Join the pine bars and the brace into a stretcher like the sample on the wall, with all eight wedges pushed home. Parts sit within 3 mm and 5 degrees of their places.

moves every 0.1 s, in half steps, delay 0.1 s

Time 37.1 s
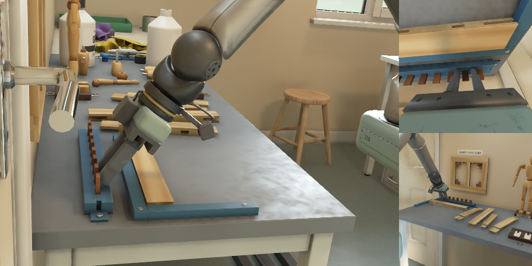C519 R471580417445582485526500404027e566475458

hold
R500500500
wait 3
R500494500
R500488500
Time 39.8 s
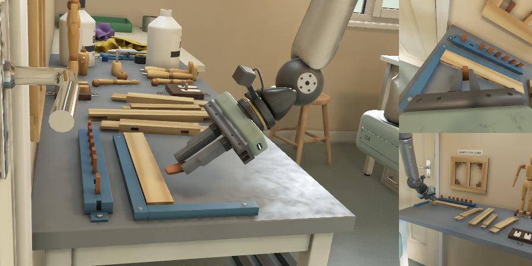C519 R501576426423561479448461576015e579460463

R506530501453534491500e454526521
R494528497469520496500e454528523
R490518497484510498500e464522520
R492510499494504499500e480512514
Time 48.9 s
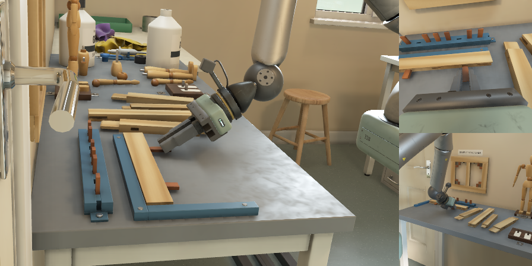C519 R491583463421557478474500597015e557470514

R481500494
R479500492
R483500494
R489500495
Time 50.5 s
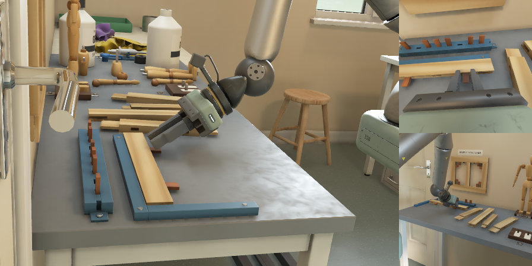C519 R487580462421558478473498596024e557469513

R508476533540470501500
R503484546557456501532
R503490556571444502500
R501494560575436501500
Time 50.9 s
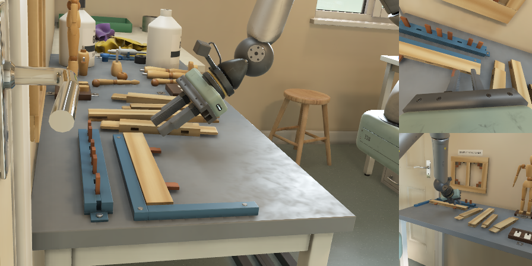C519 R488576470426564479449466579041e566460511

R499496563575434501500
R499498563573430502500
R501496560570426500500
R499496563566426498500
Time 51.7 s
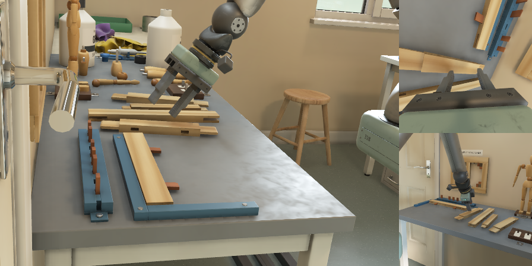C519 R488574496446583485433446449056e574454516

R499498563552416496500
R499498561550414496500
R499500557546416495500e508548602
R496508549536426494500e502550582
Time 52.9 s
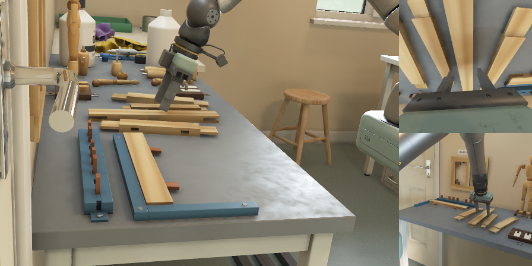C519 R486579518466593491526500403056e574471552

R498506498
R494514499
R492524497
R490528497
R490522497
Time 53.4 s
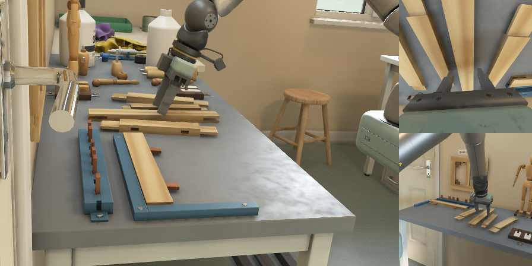C519 R485582518466594491526500403056e572472551

R494516499
R498508500
hold
hold
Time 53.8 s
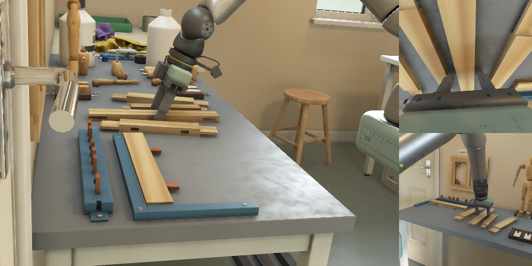C519 R483586518466594491526500403056e569475551

R500500500500500500460
R500500500500500500460
R500500500500500500460
R500500500500500500490
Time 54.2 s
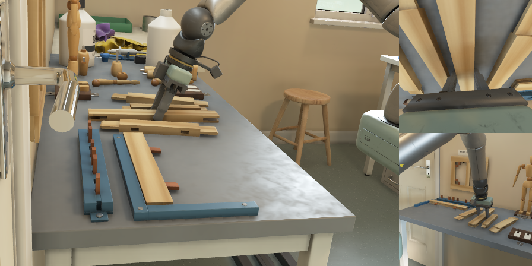C519 R483585518466593491526500403039e569475551

R500500500500500500490
R500500500500500500490
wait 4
R500490500
R500478498
R501462494500504500500
R503450488500508500500e519472490
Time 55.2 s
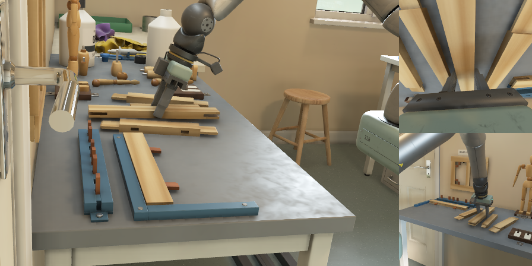C519 R483582518466593491525500403039e570474551

R508452469500520500500e514458462
R516466446500534500500e502450427
R521480419500548500500
R523492407500560498500
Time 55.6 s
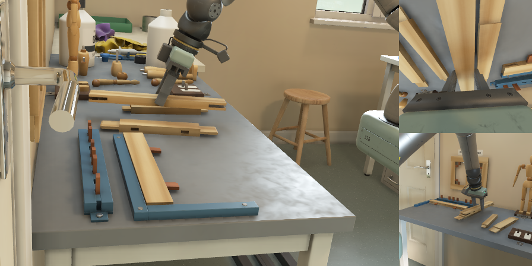C519 R485574511465593496510500401039e572465542

R525498400500564498500
R527500400500564500500e483488391
R528500398500566500500e481500404
R526500398500566500500e479510410
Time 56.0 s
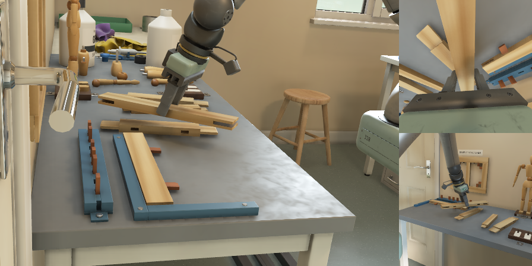C519 R492573487468594515458500409039e569458515

R526500398500564500500e478518416
R527500400500564500500e477524420
R525500400500564500500e477530422
R525504402500560500500e477536426
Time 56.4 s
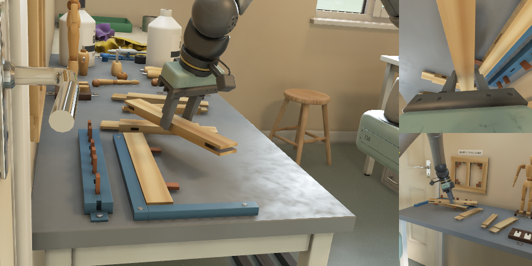C519 R497573464479594528420500440039e564462496

R521514421500550500500e479538438
R515524442500538502500e480536452
R508536465500522502500
R504542483500508500500
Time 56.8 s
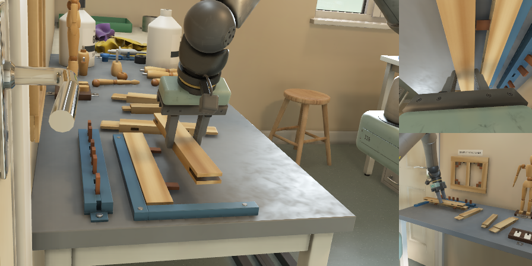C519 R501576449489593534405500470039e559470482

R502534496
R500522500
R500510500
R500502500500502500500
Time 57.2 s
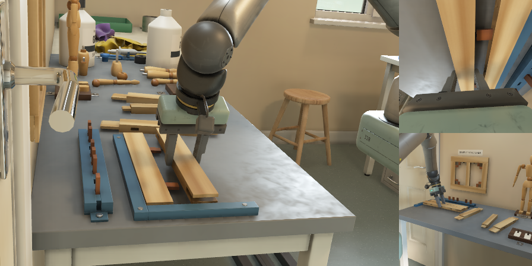C519 R502584447491593535404500473039e557474479

hold
hold
R500502500
R498506500
R496508500
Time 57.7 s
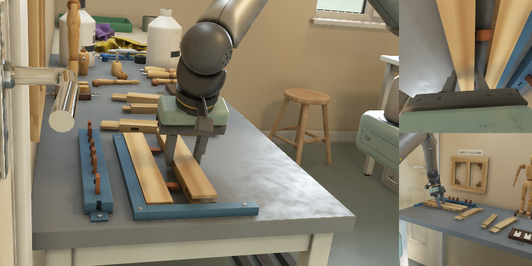C519 R502584447491593535403500474039e557474479

R496508498
R496506498
R496502498
hold
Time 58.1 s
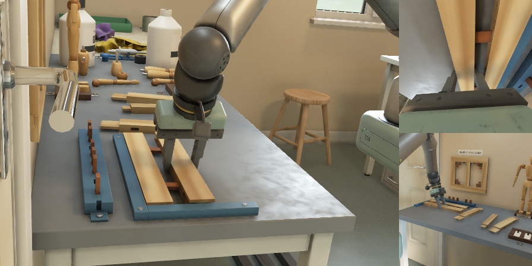C519 R501585447491593535403500474039e556476478

hold
R500500500500500500512
hold
hold
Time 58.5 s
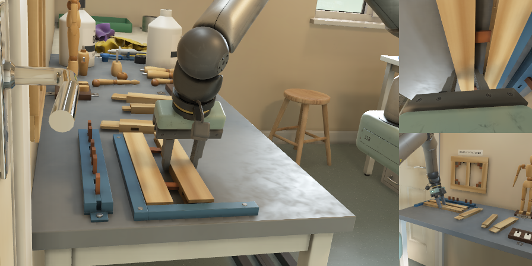C519 R501585447491593535403500474050e556476478

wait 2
R500494500
R500486500
R498474500
R498464498498496500500
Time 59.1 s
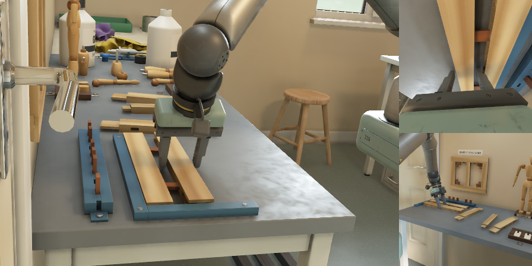C519 R501584447491593535403500474051e556475479

R491462493496482500500
R482464486494466501476
R467476476492444501500e501488528
R456484469490426503500e496494535
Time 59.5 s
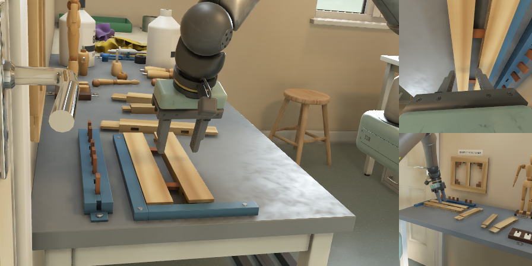C519 R498576445486594530408499461040e559471481

R452492465493414509500e496496533
R449492462498408514500e495498529
R449492460502408520500e495500525
R447494460505410524500
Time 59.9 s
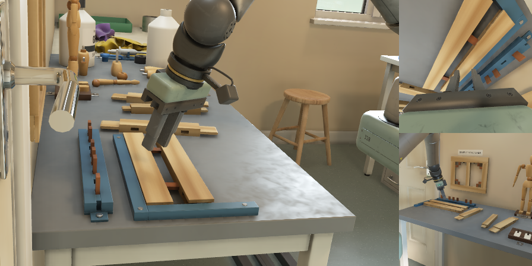C519 R488573438467594511449492414027e558470488

R449496462509418527500
R452502465511428529500
R459512473511446523500
R465522480508468515500
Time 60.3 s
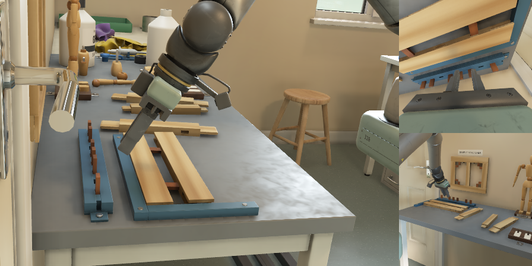C519 R477573429449585490511495401027e556471491

R472528487503486508500e479530492
R477528493
R482522498
R492514497
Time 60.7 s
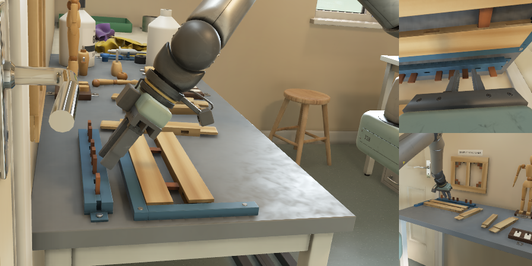C519 R470578426445582485526500403027e552477489

R496506498
R498502500500500500472
hold
hold
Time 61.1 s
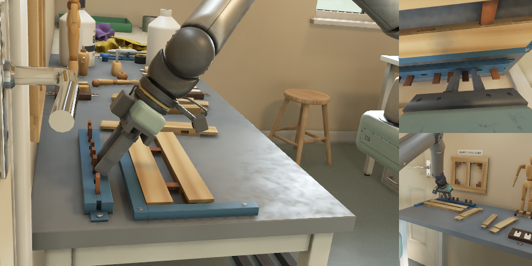C519 R469580426445582485526500403027e551479488

hold
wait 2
R500494500
R500488500
R500476500
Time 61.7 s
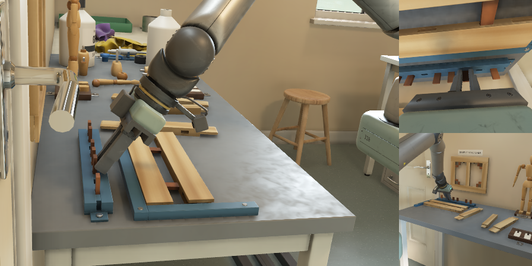C519 R469580426445582485526500403015e551479488

R500468500500498502500
R506466501504494504500
R512470503511486505500
R525478503523466511500
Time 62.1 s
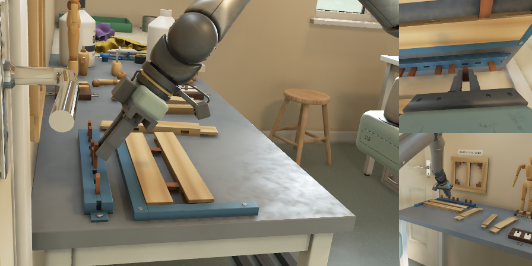C519 R469574426444582485528501404015e553476490

R539490504536446516500e522470501
R551500504547434523500e528466495
R557508507555426526500e533466488
R561510507560424527500e532468484
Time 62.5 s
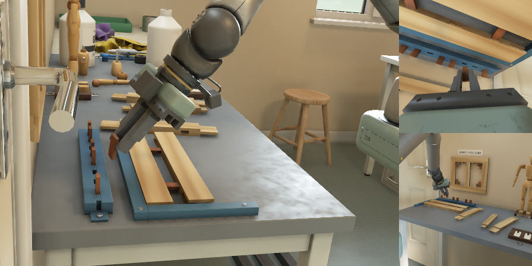C519 R477571427440578484559530425015e558469490

R561510509562424529500
R561510509564426529500
R561508507564426529500
R559508507566428529500
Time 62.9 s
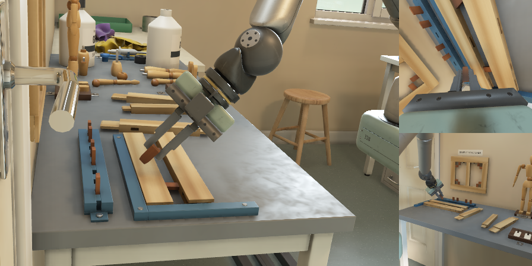C519 R491573428433572483574566490015e565462486

R559510507568432530500
R559508505568434530500
R559508507570434530500
R559508507572436532500
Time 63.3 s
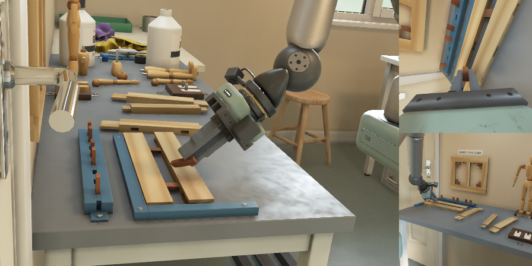C519 R504575430427566481544567560015e571458480

R557512505572438532500
R547518505568444528500
R535524504559452525500
R514526500544466517500
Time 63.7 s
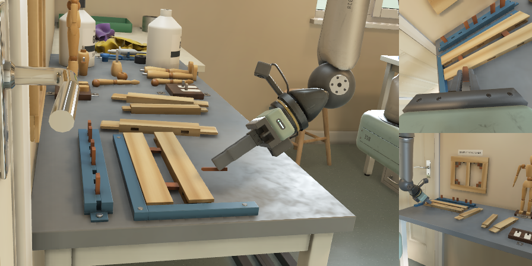C519 R516577431422559479494526596015e577458471

R498526498529480511500
R492520497515490504500
R494510497506496501500
R496504500
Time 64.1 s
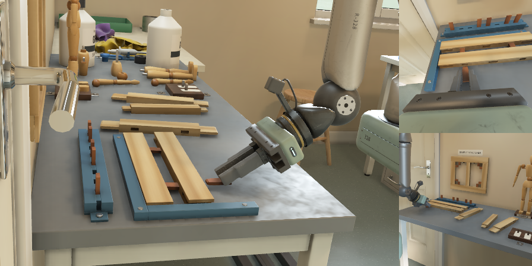C519 R518582431421557479475501597015e575462465

hold
hold
hold
R498498498
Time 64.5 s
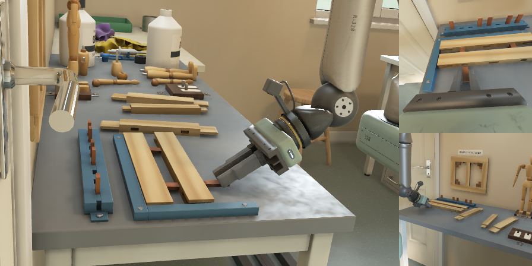C519 R517583431421557479474500597015e575463464

R496498496
R490498497
R485500496
R481500494
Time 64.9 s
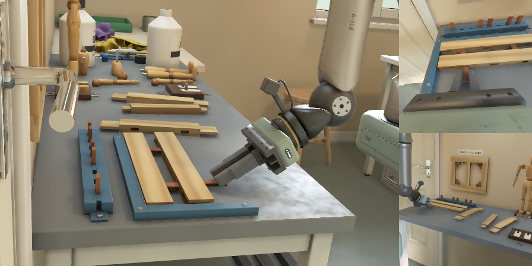C519 R515583430421557479474500597015e575462465

R479500494
R481500496
R488500497
R494500497
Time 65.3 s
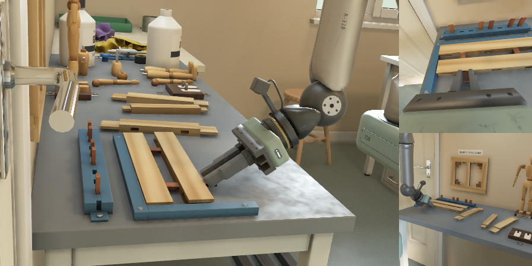C519 R512583429421557479474500597015e574463465

hold
hold
R496500498500500500510
R496500498500500500509
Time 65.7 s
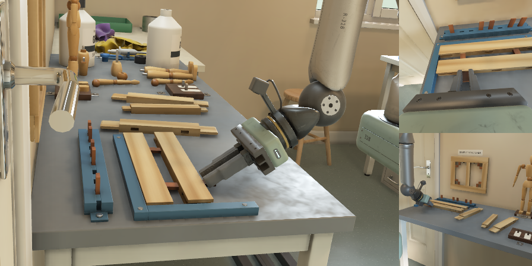C519 R511583429421557479474500597019e574463465

R500500500
R502494502
R504486502498500500500
R504474504494504497500
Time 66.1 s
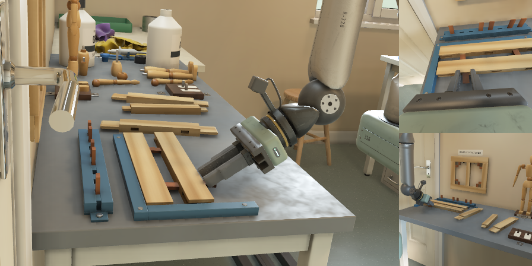C519 R511582429421557479474500597024e574463465

R501468508489510491500
R490472517476522481500
R475480525460538468504
R459488531449552460500
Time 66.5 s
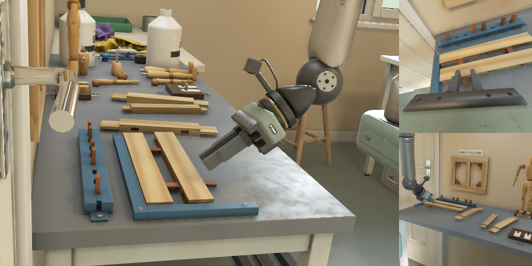C519 R510576432425563480488516598024e577457471

R451492532443562456500
R448496534443570458500
R449494532445572462500
R455494529450568470500e498502500
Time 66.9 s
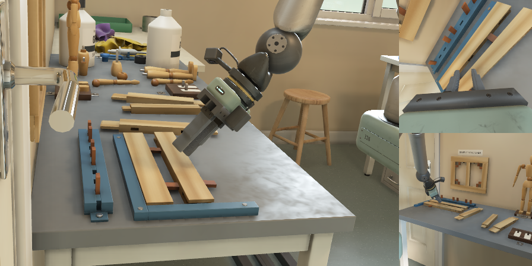C519 R499574439438577484543551575028e575455481

R459496529459560477500e501504488
R463498525463556480500e493508495
R464498522466554482500e477510525
R467498524468554484500e468512550
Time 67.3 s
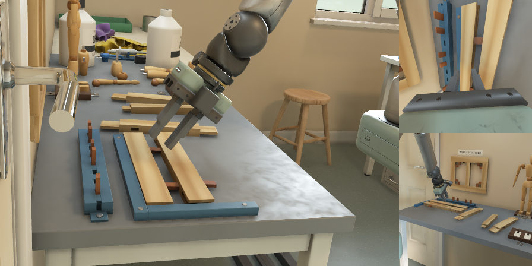C519 R490574445445582485578557528028e574456481

R465498526466556484500
R457496529460568483500
R450496534453580481500
R448496534450584486500
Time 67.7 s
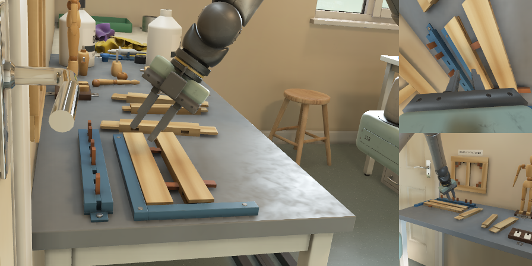C519 R481573451449585486584546472028e567459492

R448498534448584490500
R448498534449580492500
R450500534451574494500
R454508523461558496500
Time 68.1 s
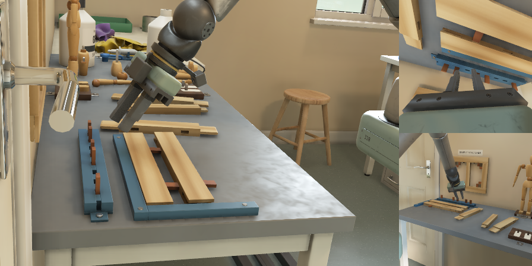C519 R471572458448584485555520419028e563463495

R461520511476538499500
R468530502488520499500
R475532495
R481524496
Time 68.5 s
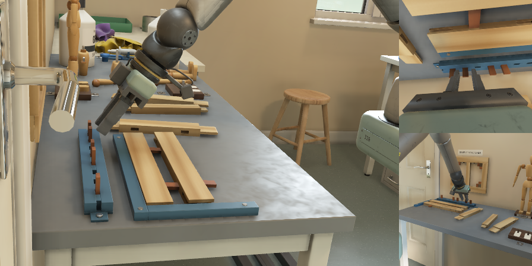C519 R461577461445582485526500403028e558468493

R490516499
R496506498
R500502498500500500472
R500500500
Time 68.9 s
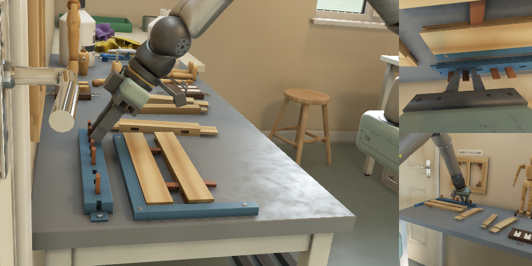C519 R459580460445582485526500403027e555472492

hold
R500500500
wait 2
R500494500
R500486500
R500476500
